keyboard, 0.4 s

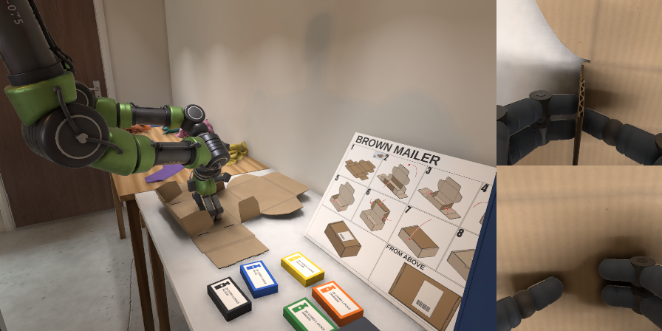R -124 442 815, 4 100 4, 57 1 -82, 28, tips 0 -21 125, 12 24 128, -12 25 127. L -117 404 983, 16 98 10, 52 0 -85, 0, tips 0 7 128, 12 -8 130, -12 -8 130. Base. Camera 1222, 0 32 95, 100 1 0

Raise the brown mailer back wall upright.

R> z6 L> a17 r3 s10 i13 l21
